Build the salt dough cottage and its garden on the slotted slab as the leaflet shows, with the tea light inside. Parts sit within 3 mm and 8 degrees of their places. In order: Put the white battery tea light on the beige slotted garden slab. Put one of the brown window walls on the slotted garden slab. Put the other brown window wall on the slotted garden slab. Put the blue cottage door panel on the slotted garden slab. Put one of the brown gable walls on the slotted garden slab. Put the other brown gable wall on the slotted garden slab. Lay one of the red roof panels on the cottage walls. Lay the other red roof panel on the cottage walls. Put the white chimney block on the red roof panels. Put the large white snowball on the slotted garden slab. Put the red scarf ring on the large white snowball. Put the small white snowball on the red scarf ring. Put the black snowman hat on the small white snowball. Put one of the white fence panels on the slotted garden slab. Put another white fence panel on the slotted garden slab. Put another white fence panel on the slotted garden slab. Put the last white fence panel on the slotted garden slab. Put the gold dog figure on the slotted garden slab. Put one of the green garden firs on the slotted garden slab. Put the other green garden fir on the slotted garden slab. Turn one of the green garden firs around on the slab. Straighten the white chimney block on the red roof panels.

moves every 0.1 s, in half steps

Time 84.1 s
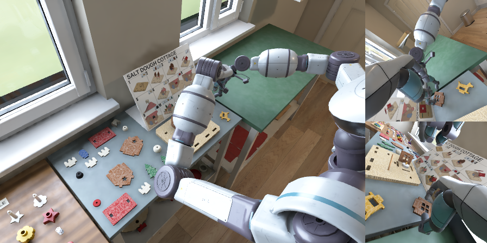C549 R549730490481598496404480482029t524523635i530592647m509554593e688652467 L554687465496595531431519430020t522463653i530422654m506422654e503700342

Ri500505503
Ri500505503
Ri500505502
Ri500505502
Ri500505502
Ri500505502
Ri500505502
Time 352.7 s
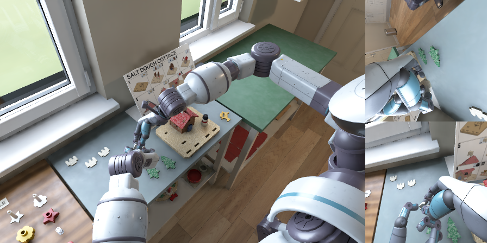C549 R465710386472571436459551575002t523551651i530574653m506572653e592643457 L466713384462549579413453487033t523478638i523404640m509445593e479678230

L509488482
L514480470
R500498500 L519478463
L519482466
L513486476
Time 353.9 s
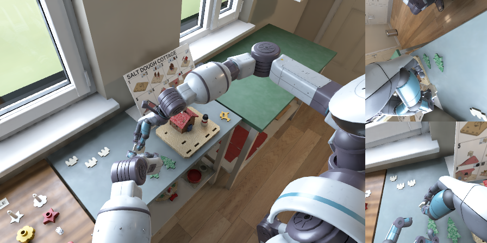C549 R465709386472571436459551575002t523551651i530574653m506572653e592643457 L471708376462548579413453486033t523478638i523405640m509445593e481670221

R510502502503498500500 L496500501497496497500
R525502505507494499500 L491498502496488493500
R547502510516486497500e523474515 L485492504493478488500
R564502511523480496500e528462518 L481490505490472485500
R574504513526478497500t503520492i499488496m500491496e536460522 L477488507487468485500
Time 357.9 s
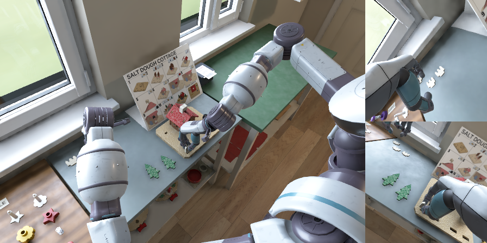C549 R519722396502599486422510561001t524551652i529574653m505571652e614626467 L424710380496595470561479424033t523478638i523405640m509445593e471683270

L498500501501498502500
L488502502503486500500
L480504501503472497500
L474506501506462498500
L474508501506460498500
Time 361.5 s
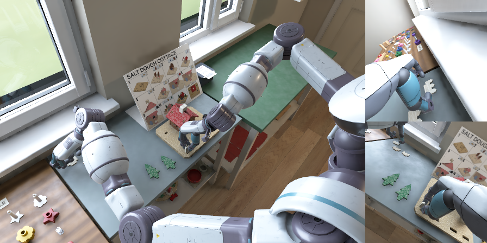C549 R519722396502599486422510561001t524550652i530574653m506570652e615626467 L393730382490599508567500574033t523478638i523405640m509445593e480695302

R498504501494496502500 L500504500
R500508503490492503500 L500510500502502499500
R502512506487492503500 L503518500
R501512504487494503500 L503522500501502502500
R500512503 L500522500
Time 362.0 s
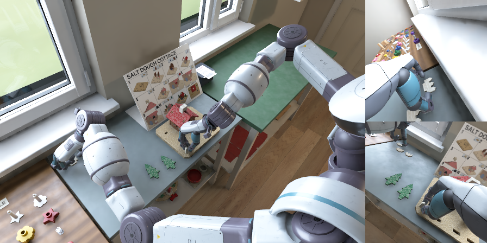C549 R519724397501598478418513556001t524550652i530574653m506570652e620629469 L393734382491599509568500573033t523478638i523405640m509445593e481697301

R498510501 L499520498
L499514498
L500512500
hold
Lt500501501
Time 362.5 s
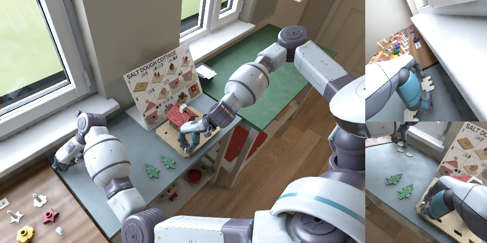C549 R519724397500597477418513556001t524551652i530575654m506570651e621630470 L393736382490599510568500573033t523478637i523405640m509445593e481698301

hold
hold
hold
R500502500500498500500 L498512501t501497496i501504496
R500498500 L498516501t500496496i501505496
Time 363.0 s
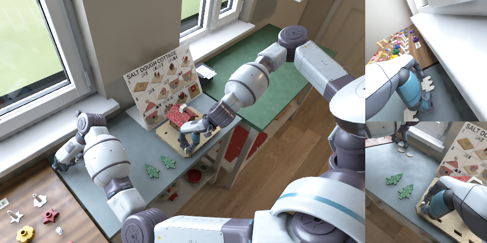C549 R519724397500597477418513555001t524550652i530575654m506570651e621630470 L393736382490599510568499573030t524477635i524407637m509445593e481698301

Lt501495496
R497500503 Lt500497499i501503499
R495502504 Lt499502502i500502499
R494502505i500488496m500493497 Lt500500502i501504499m500500498
Lt500498502i501505499m500501496
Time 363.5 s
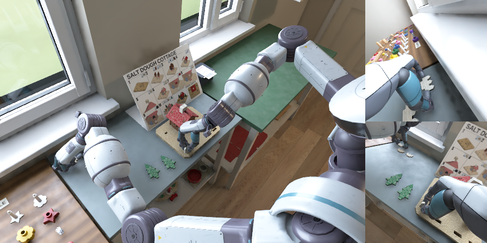C549 R518724397501597477418513555001t524551652i530575654m506570652e621630470 L393737382490599510568500573026t524475634i525410635m509445592e481698301

R497500505 Lt500496501i501506499
R500502506e504496502 Lt500495498i501507498m500500496
R502504506e503496500 Lt500494497m500500496
R503506503501500502500e504500502 Lm500500496
R503506500504500505500e504508502 Li501507499m500500496
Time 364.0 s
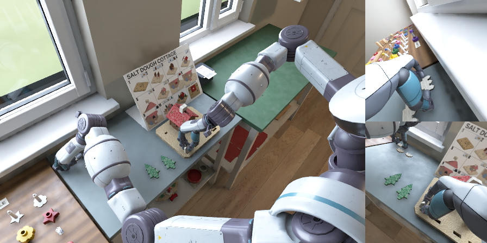C549 R518725398500597478417512555001t524551652i530575654m506570652e622630470 L393737382490599510568499573025t524474633i525411635m509446585e481698301

R505508496511500509500e496512498 Lm500500496
R505510490519500510500
R503510485525500508500 Lm500500496
R501512483525498505500
R501510489518498503500
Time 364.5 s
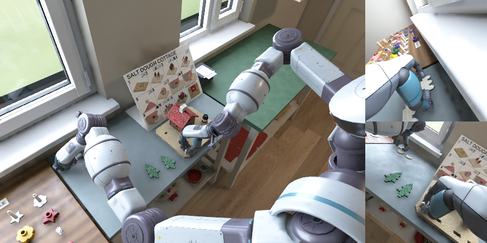C549 R519727396493600493417498556001t524551652i530575654m506570652e617633468 L393737382490599510568500573025t524474633i525411635m509446580e481698301

Lm500498498
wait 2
R500502500t500510496i500494498m500496498 L500502500
R500500500500500500500t499500500i500499500m500499500 L500500500
R498500501t500499500i500501500m500501500 L500494500
L500490500
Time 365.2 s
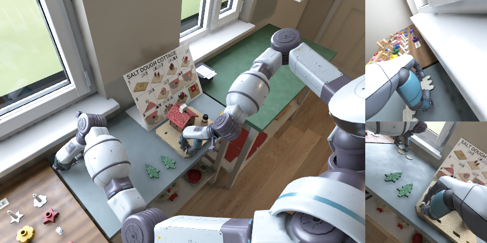C549 R519727396492600497417496555004t524548653i530575654m506571652e615633468 L393737382490599509568500573025t524473633i525411636m509444578e481698301

R500500500t500500499i500501500m500501500 L500486500
Ri500501500m500501500 L500482500
Rt500497500i500504500m500504500 L498476501t500496498i500506498
Rt500496500i500504500m500505500 L500476500t500498499i500504499m500500501e492488496
R500492500 L510482499504504502500m500501502
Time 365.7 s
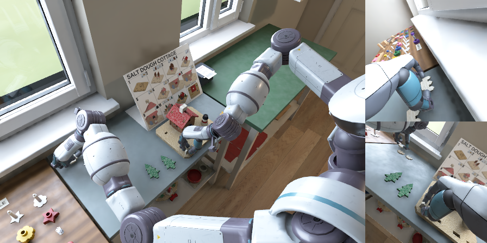C549 R519727396492600497417496555009t524547652i530578654m506574652e615633468 L393732382490599509568500573025t524474633i525411636m509444578e480697301

R500482500t499493500m500503501 L524488498507510505500m500501503
R497466500500502500500t498494501m500501502e499474498 L547490500515516508500m500501503
R493456501497506500500t498494501i500499500m500501502e499468498 L563486497520522514500
R476456499490514498500e488472495 L573484496523524515500
R459466501483522496500i499498501m500501501 L574484498524526516500t501497499i501505499m500500499
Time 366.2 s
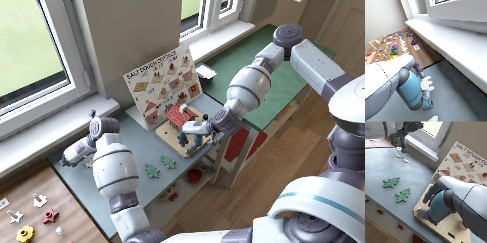C549 R518719396492600495418497558020t522539653i530580654m506578654e615627468 L403729382484596522577498563025t524474634i525411636m509445582e483705284

R446472501479526494500t499499500 L574486501526526515500t501496498i501506498m500499498
R440474501478528492500 L574488501524526513500t500495498
R440474501478530492500 L574484498524526513500i501507498m500499498e528520409
R440474501476530494500 L574484498524526516500e528514409
R442474502478530495500 L574484498524526516500e529512410
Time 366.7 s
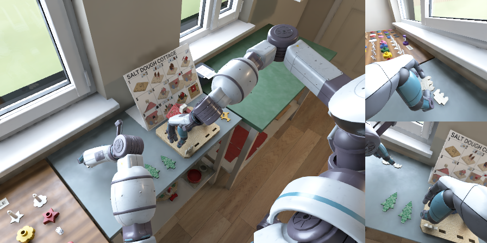C549 R503711396495597476437516576021t521537653i529579655m506578655e606627464 L423724382479585548591499542025t525474634i525412635m509444579e491712261

R442476502478530495500 L575488499526528515500
R442478502479530494500e466502484 L574488501526528515500
R442478502478530492500e465500483 L572488499526528515500
R442474502479530494500 L572486499526526515500
R443476501478530495500 L572488499524526513500
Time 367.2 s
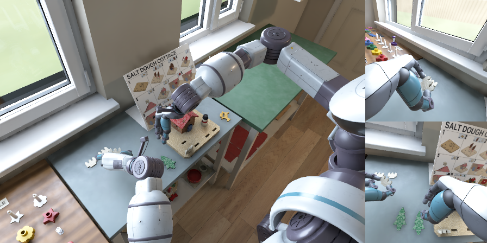C549 R489706395493591460459533585021t521537653i529579655m506578655e597628460 L441720383481571568597504523025t525474634i525412635m509444579e499714240

R443474501478530495500 L572486502526528515500
R443478501478530495500 L571488500524528516500e536498433
R445480500479528494500 L571490500524526516500e538500439
R448484497479526494500 L565488500523524515500e540504448
R457496489483522496500 L550492500520520512500e536506462
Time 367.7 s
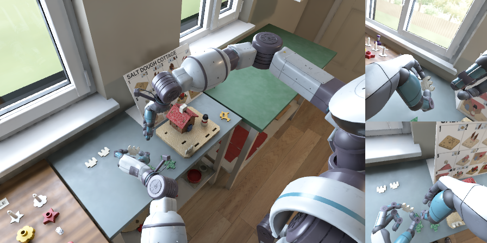C549 R473699394484582445486554583021t521537653i529578655m506578655e588632455 L461715384491552585599517501025t525474634i525412635m509444579e509714225

R467516483490516498500 L535496502514514507500e526508475
R479522481 L517498501508508504500
R489520483 Lt500496498i500506498
R497512490 Lt500498499i500504499
Li500503499m500501501
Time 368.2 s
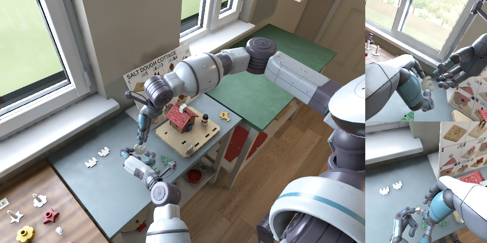C549 R467703390481579442492557582021t521537653i529578655m506578655e583635451 L466714384495545589598521495025t525474634i525412635m509444579e512715222

Lm500501503
hold
hold
hold
hold
R500504497501498504500
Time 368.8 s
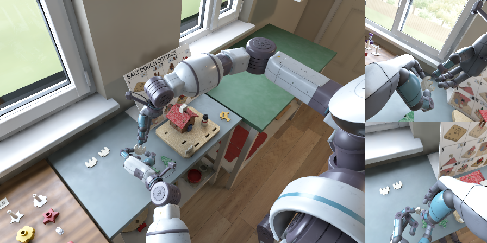C549 R467703390481580442492557582021t521537653i529578655m506578655e583635451 L466714384495545589598520495025t525474634i525411635m509445582e512715222

R499508493504498507500
R500514487505498509500e500502500 Lm500500501
R496518483504498507500e499504498
R493524482501498504500e493510495
R493524482e492512494
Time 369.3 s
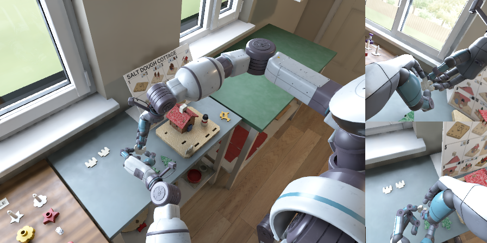C549 R467707387477580444487554583021t521537653i529578655m506578655e583636451 L466714384495545589598520496025t525474634i525411635m509445583e512715222

R495520488
R496512493 L500500500
hold
hold
hold
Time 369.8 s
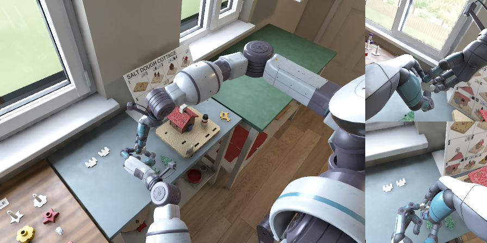C549 R466710385477580444487555583021t521537653i529578655m506578655e581638450 L466714384495545589598520496025t525474634i525411635m509445583e513715222

hold
Rt501508500i500493499m500493500
Rt503521495i501486496m501487494
Rt503522494i501486496m501487494
Rt504522492i500487495m501487493
Rt504525489i500487495m500488493
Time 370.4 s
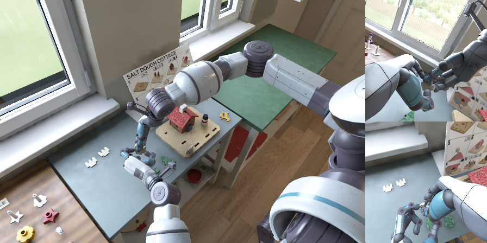C549 R466710385477580444487555583002t524547652i531570653m506570652e581638450 L466714384495545589598520496025t525474634i525412635m509445583e513715222

Rt503526488
hold
Ri498486494 Lt500497498i501504499m500500499
Rt502525489i498489495 Lt500496498i501505499m500500498
Lm500500497
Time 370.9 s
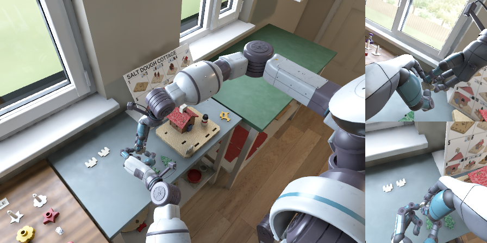C549 R466710385477580444487554583001t524548651i531571653m505569651e581638450 L466714384495545589598520495025t525473633i525411636m509445582e513715222

Lt500496499i501507498
Lt499498499i500505498m500500498
Rt498502500i499502501m501505503 Lt499499500i500503499
Rt498509498i499496499m501502502 Lt500499500i500501500m500500501
Rt500518494i499489496m501498500 L498500501t501500500i500499500m500500501
